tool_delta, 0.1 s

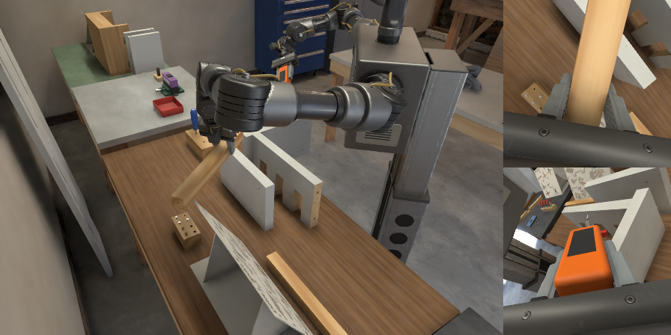R 134 591 1446, -8 35 -93, -86 45 24, 42. L -90 617 951, 13 94 31, 93 0 -38, 38. Base. Camera 937, -1 59 81, 100 1 0

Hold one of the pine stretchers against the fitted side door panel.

R500499500500500500490 L567489523493499519490 B500500500
